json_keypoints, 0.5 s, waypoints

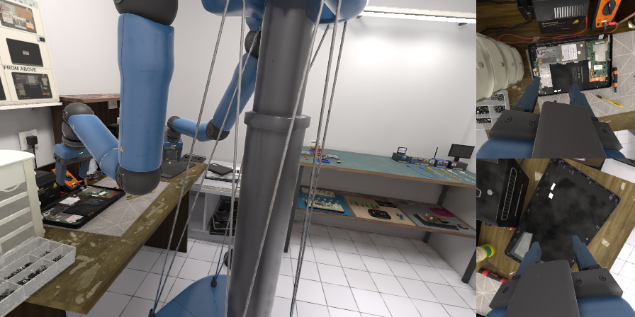R 634 -317 65, 28 -15 -95, -53 -85 -2, 64. L 485 222 146, 29 6 -96, 18 -98 0, 60. Base. Camera -364 525 491, 53 -80 -29, -81 -57 10
{"right": {"points": [600.1, -299.0, 178.5, 655.9, -281.5, 65.6, 611.4, -352.4, 63.7]}, "left": {"points": [450.5, 215.5, 260.8, 492.2, 182.7, 145.9, 477.8, 261.6, 146.2]}, "base": [0.0, 0.0, 0.000]}

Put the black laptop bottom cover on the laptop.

{"right": {"points": [608.0, -316.9, 172.7, 664.2, -306.1, 59.3, 615.6, -373.9, 59.4]}, "left": {"points": [450.3, 215.8, 260.8, 492.0, 183.0, 145.9, 477.6, 261.9, 146.2]}, "base": [-0.1, 0.0, 0.000]}
